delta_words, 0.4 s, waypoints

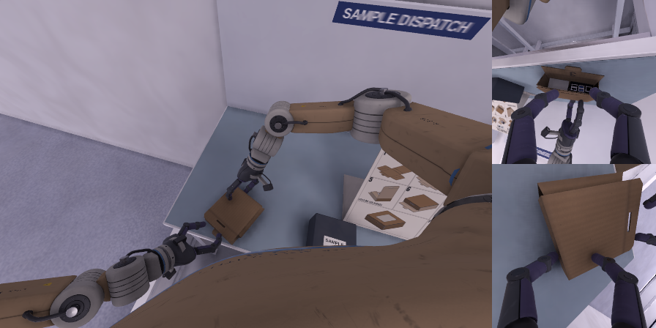R -23 606 270, -35 91 -24, -75 -43 -51, 53, tips 0 -33 146, 0 36 147. L -109 592 141, 52 66 55, -81 17 56, 48, tips 0 33 146, 0 -32 146. Base. Head -18 57. Camera 644, 0 84 54, 100 0 0

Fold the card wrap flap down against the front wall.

R down 1 tipaway 1 tipright 1 close 5t500500500i500496499 L left 1 up 1 away 10 tipnear 15 ccw 8 tipright 5 close 1t500500500i500500500 B500500500 E501500
